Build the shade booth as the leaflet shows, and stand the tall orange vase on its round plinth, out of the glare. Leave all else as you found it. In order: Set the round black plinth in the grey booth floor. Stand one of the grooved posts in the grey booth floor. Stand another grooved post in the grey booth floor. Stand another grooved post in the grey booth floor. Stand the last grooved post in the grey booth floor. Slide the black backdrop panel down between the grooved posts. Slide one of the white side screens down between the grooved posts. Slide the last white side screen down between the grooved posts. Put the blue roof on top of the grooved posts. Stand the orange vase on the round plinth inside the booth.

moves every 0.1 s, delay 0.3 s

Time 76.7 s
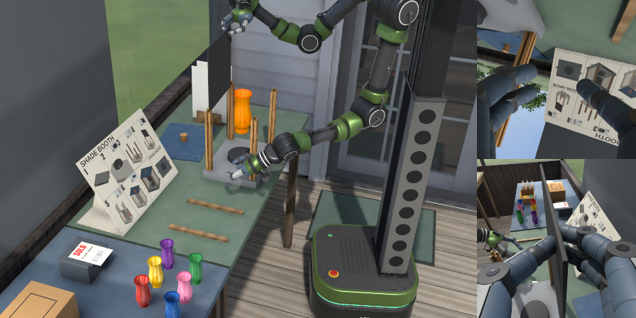C533 R493700768456528415411494544000t500494645i512509646m488508647e577724819 L499794677438556555446521419038t500528645i512473646m488473647e619746699

hold
R502510500
R502521501
R503535501499500500500
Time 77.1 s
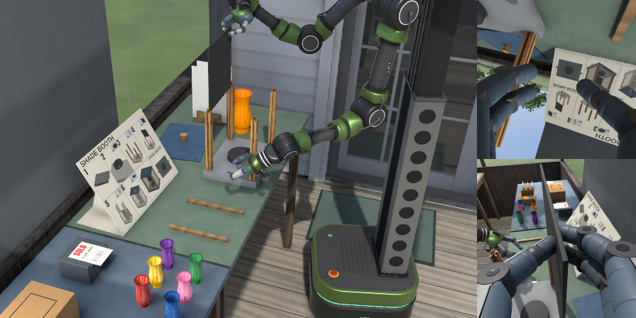C533 R493700769456528415411494544000t500494645i512509646m488508647e578725820 L499794677438556555446521419038t500528645i512473646m488473647e619746699

R503543502
R502552502t500522488
R502557501
R502562501
